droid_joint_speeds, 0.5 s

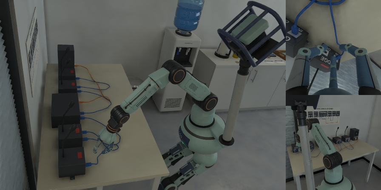R joints -12 36 84 -17 29 -71, 625 111 831, 36 -3 -93, -9 99 -7, 37, tips 0 -26 147, 23 13 146, -23 13 146. Torso joints 190. Base. Camera 833 1036 1821, -34 -77 -54, -94 31 14

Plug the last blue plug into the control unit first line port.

[-0.14, 0.19, -0.29, -0.07, 0.12, 0.17, 0.74, 0.000, 0.000, 0.000, 0.000, 0.000, 0.000, 0.000, 0.000, 0.000, 0.000, 0.000, 0.000, 0.000]
